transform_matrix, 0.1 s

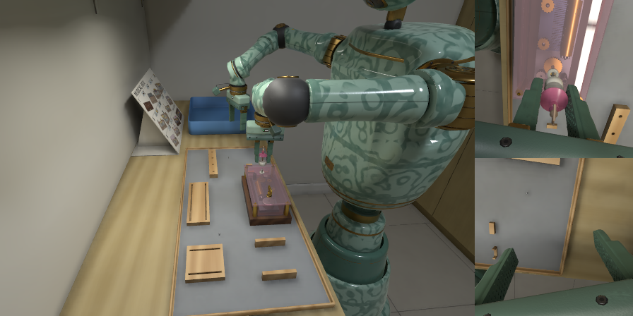R 398 -334 139, 0 0 -100, 34 -94 0, 88. L 347 -61 129, 0 1 -100, 99 -11 0, 26. Base. Camera 528 703 570, -11 -86 -49, -99 11 3
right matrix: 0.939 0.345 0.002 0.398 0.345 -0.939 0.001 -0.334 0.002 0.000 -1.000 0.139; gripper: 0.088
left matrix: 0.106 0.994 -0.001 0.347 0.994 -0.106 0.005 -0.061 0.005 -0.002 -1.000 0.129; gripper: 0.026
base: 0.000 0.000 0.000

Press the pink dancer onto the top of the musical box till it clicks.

right matrix: 0.939 0.345 0.001 0.399 0.345 -0.939 0.001 -0.334 0.001 0.000 -1.000 0.139
left matrix: 0.105 0.994 -0.002 0.347 0.994 -0.105 0.004 -0.060 0.004 -0.002 -1.000 0.128; gripper: 0.016
